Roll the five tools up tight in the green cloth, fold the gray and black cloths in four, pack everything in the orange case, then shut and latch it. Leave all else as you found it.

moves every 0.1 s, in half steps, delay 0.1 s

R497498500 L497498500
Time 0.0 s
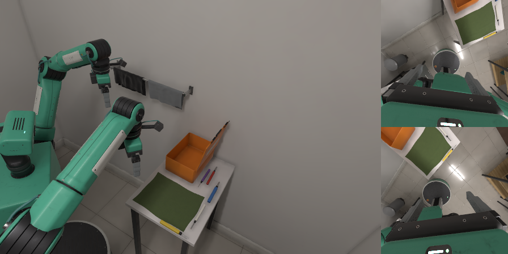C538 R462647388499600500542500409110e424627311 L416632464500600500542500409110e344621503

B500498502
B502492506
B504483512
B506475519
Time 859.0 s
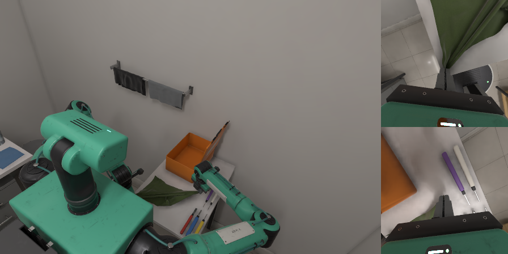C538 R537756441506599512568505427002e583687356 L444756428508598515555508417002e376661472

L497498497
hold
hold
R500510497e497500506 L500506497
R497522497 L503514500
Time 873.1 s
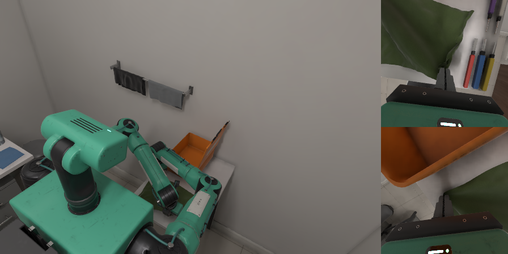C538 R476761470502600504567502426002e536692398 L502751407513596524588500453002e437671460

L500500497
L501502493
L503502489
L503502489
L503504489
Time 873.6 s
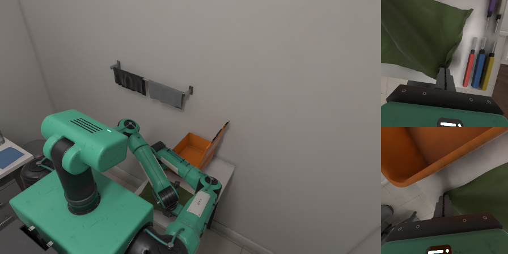C538 R476761470502600504567502426002e536692398 L502751405513596524588500453002e438672459

L501504487
L501502487
L504502487
L504502487
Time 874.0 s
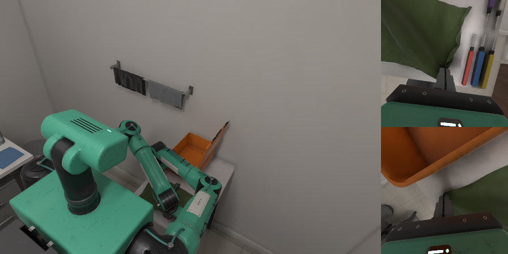C538 R476761470502600504567502426002e536692398 L503752403513596524588500453002e439673458

L503502489
L503502489
L503502486
L503502486
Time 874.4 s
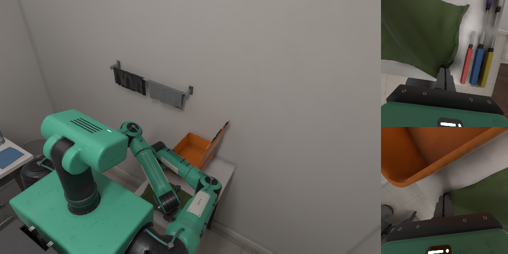C538 R476761470502600504567502426002e536692398 L504753401513596524588500453002e441674457

L503502489
L503502489
L504502487
R499498499 L499498499500500500505
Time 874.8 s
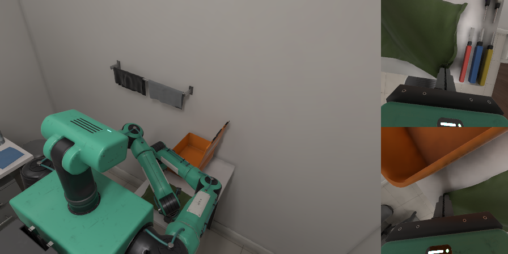C538 R476761470502600504567502426002e536692398 L504754399513596524588500453002e443675455

hold
hold
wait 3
L500500497
R500500500 L500506494497500500500
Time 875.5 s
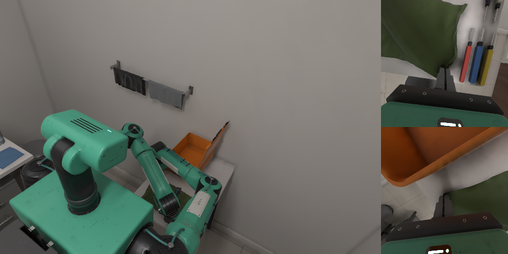C538 R476761470502600504567502426002e536692398 L504754399513596524588500453002e443675455

R500502500 L501512493496502502500
L503514491494500503500
R499502501 L501514490494500503500
R499502501501500499500 L501516490494500503500
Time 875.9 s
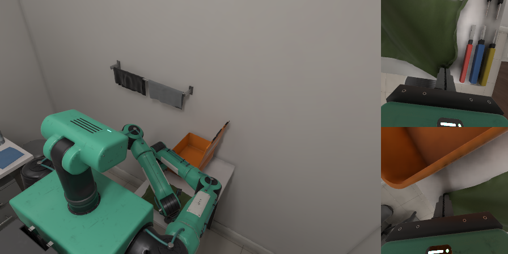C538 R476762470502600504567502426002e536693398 L505756399512597522588500453002e443676455

L501514490494500503500
L500508492
hold
hold
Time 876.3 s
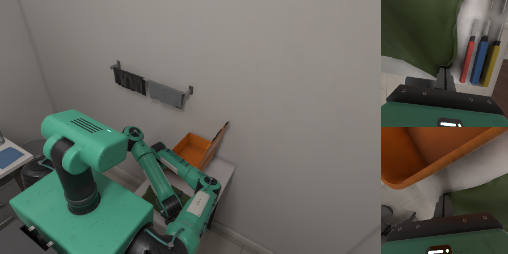C538 R476762470503600504567501426002e535693398 L505759398510598519588500453003e443679454

hold
R499498499500500500500 L499498499500500500500
hold
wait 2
R499498501503500500510 L498500496497500500510
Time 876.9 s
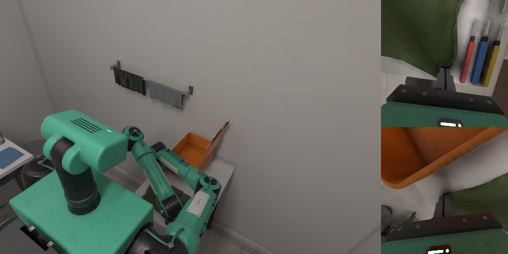C538 R476762470503600503567501426002e535693398 L505759398510598519588501453002e443678454

R499498501504502501520 L500500494497500500519
R499496501
R499494499501500501506 L497498497499498499507
R499486499 L499490499
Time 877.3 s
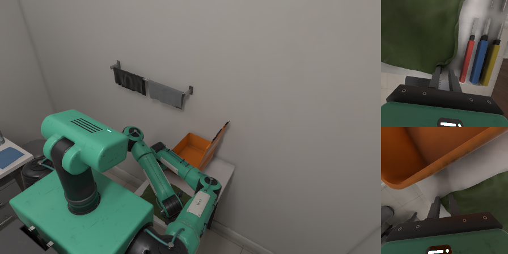C538 R476762470502600505566502425028e535693398 L505759397510598518588500453029e443679454

R499478499500500500507 L499482499500500500506
R498472496 L499480499
R500470494 L499478499
R504460490501492499500 L496466504
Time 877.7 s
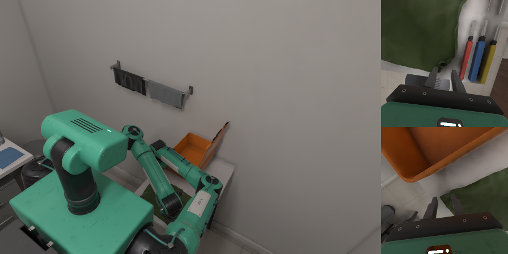C538 R476757470502600505567503425035e536691398 L505756397510598518588500453035e443677455

R510450484500484497500 L493456507
R511446483499482499500 L493450507
R509446481499482499500e523472497 L493450510
R509448481499482499500e523468497 L492452509
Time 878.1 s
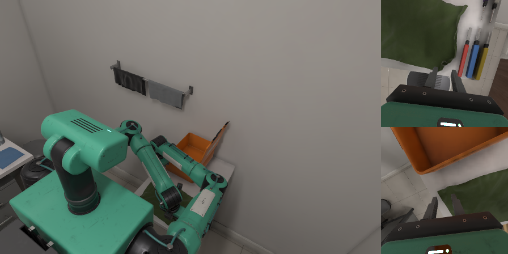C538 R478747467502600506574502433035e541687398 L504746399510598518588499453035e441672457

R511452483499484499500e520472497 L492454509
R505470489500490500500e513482498 L496472504
R501488496e503496500 L499490501
hold
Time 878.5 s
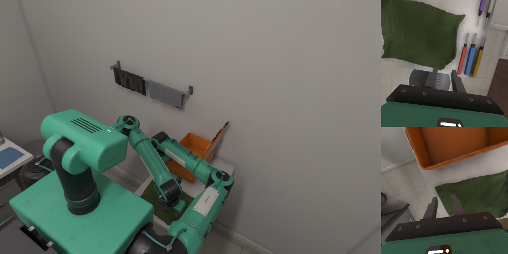C538 R480739464502600506581502441035e545681397 L502739400510598518588500453035e439666459

hold
R525498482499498499504 L473498510
R552498466497496500507 L448496525
R563498460499496501500 L440496531
